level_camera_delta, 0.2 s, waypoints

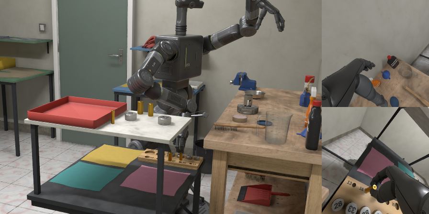R 124 679 1805, 0 100 0, -40 0 -92, 7, tips 15 35 124, 24 55 125, 6 58 125, -10 43 56, -22 42 51. L 539 87 1976, 0 100 1, -83 0 56, 96, tips 15 12 123, 21 -106 124, 4 -106 125, -13 -107 122, -28 -104 102. Base. Camera 767, 1 25 97, 100 -3 0

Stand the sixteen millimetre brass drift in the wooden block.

R500503501498500501493t500512496i499494498m500493497r499499500l500500500 L500500500 B500500500
